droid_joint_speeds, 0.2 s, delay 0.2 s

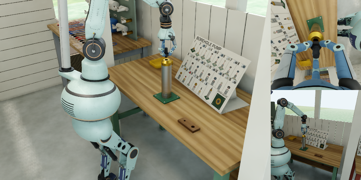R joints 43 3 119 7 52 -167, 275 -252 290, 0 0 -100, -50 87 0, 23, tips 0 -19 146, 17 10 146, -17 10 146. Torso joints 274. Base. Camera -880 -1169 880, 61 62 -49, 69 -72 -6

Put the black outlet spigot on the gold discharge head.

[0.00, 0.03, 0.03, 0.01, -0.06, -0.01, 0.95, 0.000, 0.000, 0.000, 0.000, 0.000, 0.000, 0.000, 0.000, 0.000, 0.000, 0.000, 0.000, 0.00]
